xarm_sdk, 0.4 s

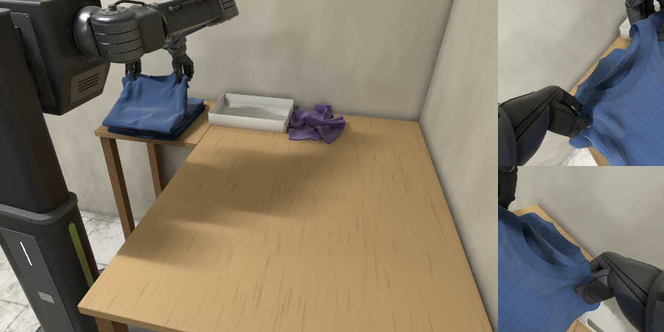R 557 -64 156, -24 -2 -97, 96 11 -25, 2, tips 14 37 102, 18 52 106, 2 51 105, -10 46 101, -23 45 92. L 536 122 157, -25 1 -97, -97 3 25, 4, tips 16 -35 103, 18 -53 106, 2 -49 105, -11 -46 103, -24 -45 91. Base. Camera -588 -723 612, 80 27 -54, 32 -95 0
right.set_servo_cartesian([557.0, -64.0, 156.3, -165.8, -0.3, 96.4])
right.set_gripper_position(22)
right.move_thumb(13.7, 36.6, 102.3)
right.move_index(17.5, 51.9, 105.5)
right.move_middle(1.9, 50.7, 105.4)
right.move_ring(-9.8, 45.9, 100.7)
right.move_little(-23.1, 45.4, 91.5)
left.set_servo_cartesian([535.8, 121.6, 156.7, 165.8, -0.1, -91.9])
left.set_gripper_position(38)
left.move_thumb(16.3, -34.9, 103.3)
left.move_index(18.0, -53.0, 106.1)
left.move_middle(1.7, -49.2, 104.8)
left.move_ring(-11.1, -46.4, 103.4)
left.move_little(-23.6, -45.4, 91.2)
base.move(0.0, 0.0, 0.0)

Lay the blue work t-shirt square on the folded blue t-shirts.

right.set_servo_cartesian([574.2, -62.4, 142.3, -165.8, 0.2, 95.9])
right.set_gripper_position(0)
right.move_thumb(18.5, 69.5, 79.3)
right.move_index(16.6, 28.4, 94.3)
right.move_middle(3.7, 37.5, 99.1)
right.move_ring(-9.5, 44.0, 99.9)
left.set_servo_cartesian([554.0, 122.9, 142.8, 166.1, 0.1, -91.8])
left.set_gripper_position(0)
left.move_thumb(19.4, -70.9, 79.0)
left.move_index(16.1, -26.7, 93.7)
left.move_middle(3.6, -37.6, 99.0)
left.move_ring(-10.4, -43.7, 102.3)
left.move_little(-23.5, -45.4, 91.3)
